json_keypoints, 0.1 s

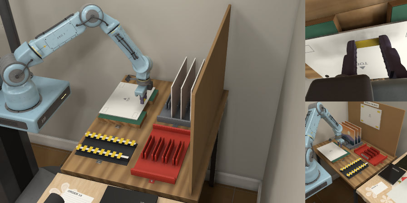R 537 307 70, 0 0 -100, 0 -100 0, 33. Base. Camera 1089 -1114 1181, -27 75 -60, 95 31 -4
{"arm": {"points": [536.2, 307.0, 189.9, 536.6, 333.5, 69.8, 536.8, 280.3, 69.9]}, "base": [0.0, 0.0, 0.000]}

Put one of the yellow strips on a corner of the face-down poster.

{"arm": {"points": [529.8, 359.4, 189.7, 530.3, 384.4, 69.7, 530.5, 334.8, 69.6]}}
